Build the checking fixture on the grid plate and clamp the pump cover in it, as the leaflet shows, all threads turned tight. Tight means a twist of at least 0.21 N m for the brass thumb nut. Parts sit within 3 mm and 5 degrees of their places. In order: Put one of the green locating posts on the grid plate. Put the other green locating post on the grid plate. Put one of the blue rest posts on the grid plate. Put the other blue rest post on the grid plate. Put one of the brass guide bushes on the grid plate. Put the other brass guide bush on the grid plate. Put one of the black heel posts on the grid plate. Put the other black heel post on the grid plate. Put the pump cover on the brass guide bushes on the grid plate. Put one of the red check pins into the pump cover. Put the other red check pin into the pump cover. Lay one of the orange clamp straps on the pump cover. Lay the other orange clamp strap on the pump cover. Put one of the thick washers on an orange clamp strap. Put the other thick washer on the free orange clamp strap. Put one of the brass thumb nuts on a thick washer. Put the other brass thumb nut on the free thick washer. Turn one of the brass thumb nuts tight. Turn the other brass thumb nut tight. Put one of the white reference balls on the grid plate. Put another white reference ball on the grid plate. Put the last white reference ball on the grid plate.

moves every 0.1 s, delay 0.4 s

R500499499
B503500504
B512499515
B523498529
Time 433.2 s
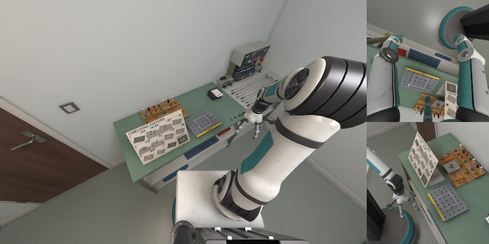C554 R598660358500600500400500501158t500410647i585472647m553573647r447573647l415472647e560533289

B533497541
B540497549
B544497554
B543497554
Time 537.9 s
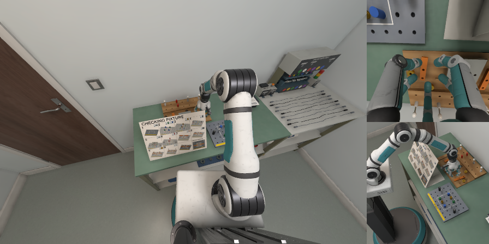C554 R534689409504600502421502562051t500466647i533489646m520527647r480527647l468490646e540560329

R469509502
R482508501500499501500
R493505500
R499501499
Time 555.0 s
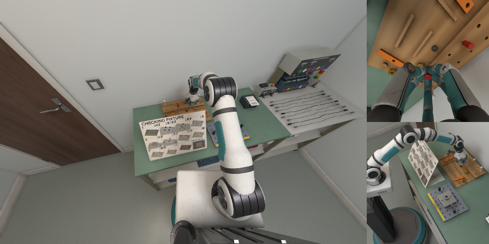C554 R519686432500599516509484598010t500487645i512496644m508510645r493511645l488496645e532573336

R544496472497533498500
R544496471497532497500
R544496471498531497500
R544496471498531496500i472508479m482476478r517474477l529508477
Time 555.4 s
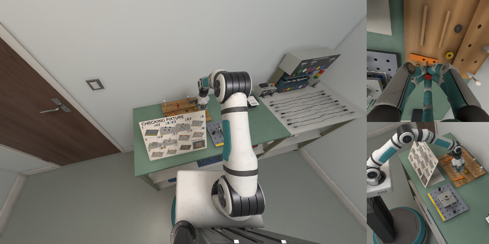C554 R538685420506600507555491583010t500487645i512496644m508510645r493511645l488496645e539565332

R545496472498530496500t500520486i475507482m484479481r515477480l526507480
R544496472499528496500t500519487i476507483m484480482r514478482l525507482
R543497472500526495500t500517490i480505487m487483486r512481486l521506486
R539499474500523495500t500518488i478506485m485481484r513479483l523506483
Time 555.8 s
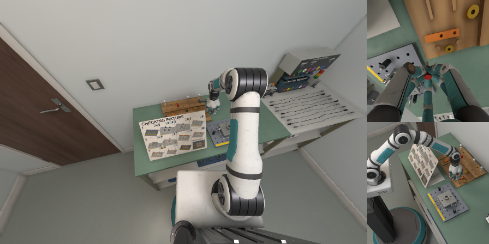C554 R555684409510599501585491553010t500487645i512496644m508510645r493511645l488496645e546559327

R533503478499518496500t500517489i479506486m486482485r513480485l522506485
R522506486500512497500i480506486m487483486r512481485l521506485
R512508492500507498500t500518488i479506485m486482485r513480484l523506484
R504504496500503499500
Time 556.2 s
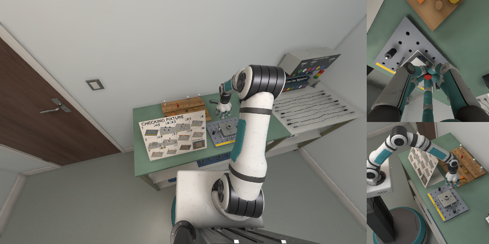C554 R576682395516599493598485508010t500487645i512496645m508510645r492511645l488496645e553554323

hold
R500499499
hold
hold
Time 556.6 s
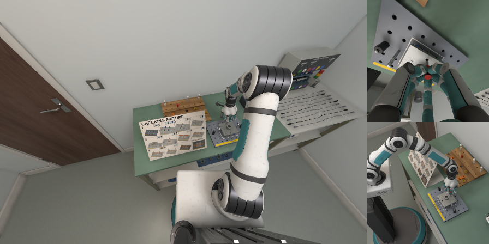C554 R584685390518598490598481492010t500487645i512496645m508510645r492510645l488496645e557554322

hold
hold
R500499500
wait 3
R500500498
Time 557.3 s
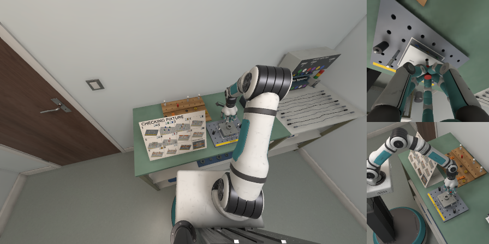C554 R584685390518598490598481492010t500487645i512496645m508510645r492510645l488496645e557555323

R500502498
R500504498
R500504499
R500504499
R500504499
R500504499
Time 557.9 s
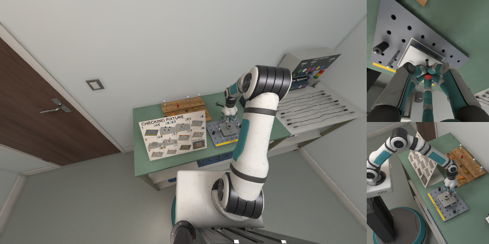C554 R584686390518598490598481492010t500487645i512496645m508510645r492510645l488496645e557555323

R500504499
R500504499t500519487i479505486
R500504499
R500504499
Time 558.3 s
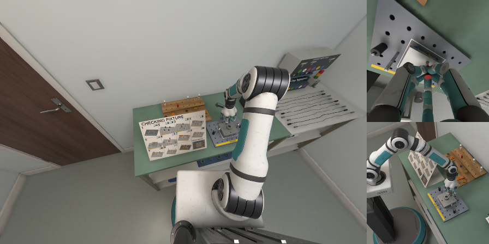C554 R584688390518598490598481492010t500487645i512496645m508510645r492510645l488496645e557556324

R500504499
R500504499
R500504499
R500504499
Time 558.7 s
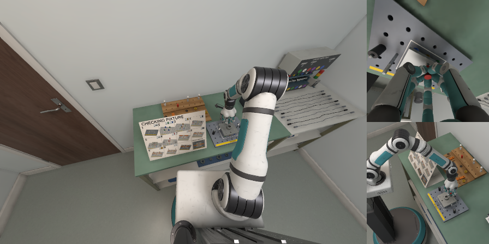C554 R584691390518598490598481492010t500487645i512496645m508510645r492511645l488496645e558557325

hold
Rt500520487i478505485m486481484r513479483l524506483
Rt500521485i476506483m484480482r514477481l526507481
hold
